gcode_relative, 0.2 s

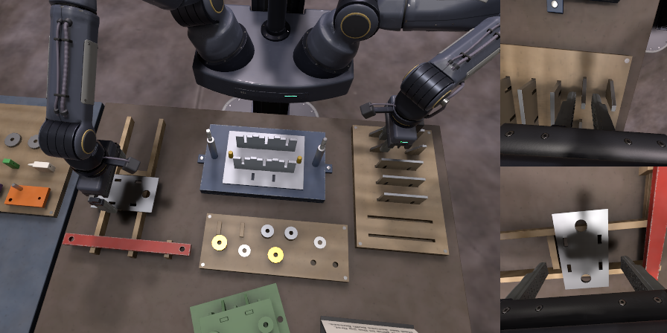R 517 -334 69, 0 0 -100, 100 0 0, 108. L 340 295 50, 0 0 -100, -100 -1 0, 23. Base. Camera 765 11 801, -40 -5 -91, -10 100 -2

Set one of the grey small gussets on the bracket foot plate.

T2 G91 G1 X0.1 Y0.1 Z-10.0
